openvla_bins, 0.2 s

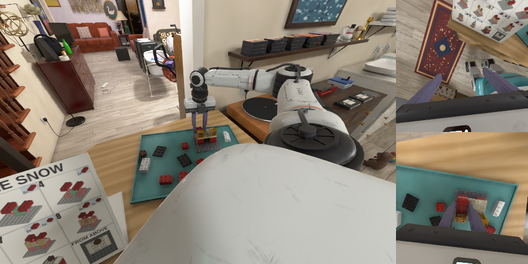R 6 -11 717, 0 76 64, 98 -12 15, 36. L -301 250 -64, 0 76 65, 50 -56 66, 128. Base. Head -60 40. Camera 532, 0 -76 -65

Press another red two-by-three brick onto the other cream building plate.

128 127 127 128 128 128 90 128 128 128 128 128 128 255 128 128 128 128 128
